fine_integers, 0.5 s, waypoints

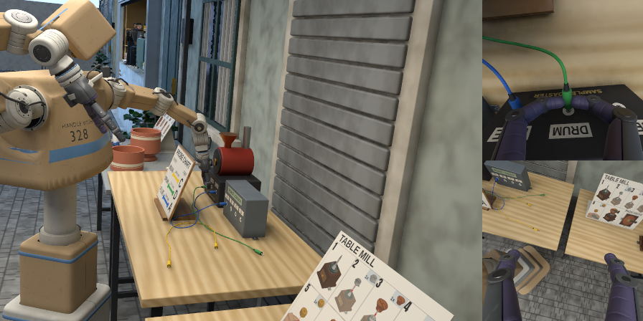R 288 -259 468, 48 35 -81, 67 -74 7, 126, tips 0 -74 146, 0 74 147. L 301 711 54, 19 8 -98, -45 89 -1, 6, tips 0 19 130, 0 -5 130. Base. Camera 805 -1354 710, -17 96 -23, 98 19 9
28826,-25928,46794,-26425,-10490,-9002,12610,0,-7439,14612,0,7364,14674,30081,71075,5385,-6842,28578,576,646,0,1854,12964,0,-452,13022,0,0,0

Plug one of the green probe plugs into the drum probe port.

28894,-25921,46784,-26416,-10477,-8994,12610,0,-7436,14613,0,7361,14675,30703,71371,5517,-6852,28525,639,0,0,343,12109,0,1748,11115,9,-16,-2
